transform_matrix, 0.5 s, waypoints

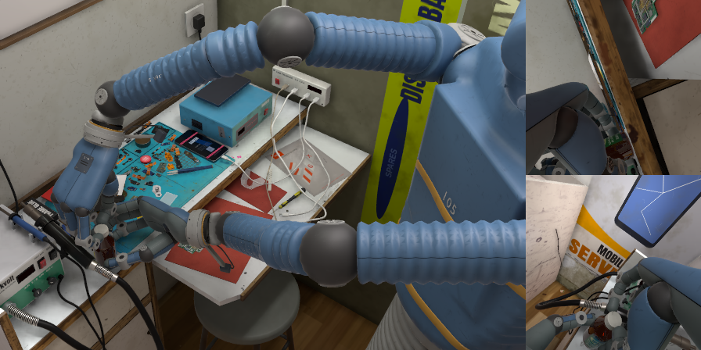R 867 -232 185, 0 0 -100, 68 73 0, 6, tips 16 52 177, 44 96 179, 11 72 112, -19 67 99. L 854 -235 113, 94 23 -26, -24 97 0, 44, tips 27 -38 198, 36 -108 200, 7 -108 200, -22 -105 193. Camera 729 769 1240, -18 -72 -67, -98 21 3
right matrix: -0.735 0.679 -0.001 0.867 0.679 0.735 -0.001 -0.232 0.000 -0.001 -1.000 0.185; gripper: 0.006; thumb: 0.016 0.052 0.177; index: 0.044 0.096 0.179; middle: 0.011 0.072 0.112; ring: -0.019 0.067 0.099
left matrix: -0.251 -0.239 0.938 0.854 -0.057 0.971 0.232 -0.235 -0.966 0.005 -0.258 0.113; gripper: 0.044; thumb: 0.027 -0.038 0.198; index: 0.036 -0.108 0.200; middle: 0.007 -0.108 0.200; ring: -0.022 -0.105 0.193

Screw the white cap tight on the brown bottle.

right matrix: -0.735 0.678 -0.001 0.867 0.678 0.735 -0.001 -0.232 0.000 -0.001 -1.000 0.185; gripper: 0.000; thumb: 0.030 0.050 0.175; index: 0.032 0.097 0.177
left matrix: -0.253 -0.239 0.938 0.855 -0.058 0.971 0.232 -0.235 -0.966 0.004 -0.259 0.112; gripper: 0.029; thumb: 0.028 -0.071 0.189; index: 0.036 -0.087 0.194; middle: 0.007 -0.100 0.196; ring: -0.022 -0.101 0.192
